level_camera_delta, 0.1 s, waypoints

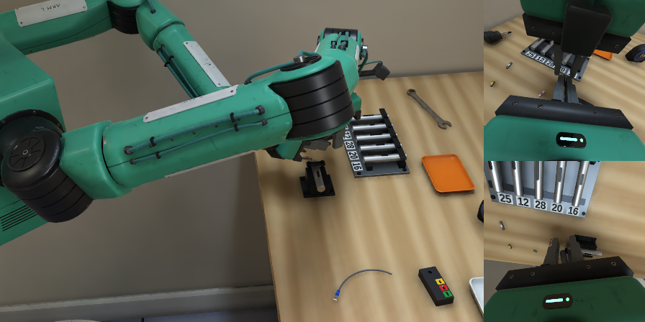R 157 797 1109, -1 100 0, 41 1 -91, 22. L 129 799 1096, 80 48 36, 41 0 -91, 4. Camera 872, -2 61 79, 100 4 0

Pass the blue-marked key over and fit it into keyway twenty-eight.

R520480499500500500500 L499500500500500500496
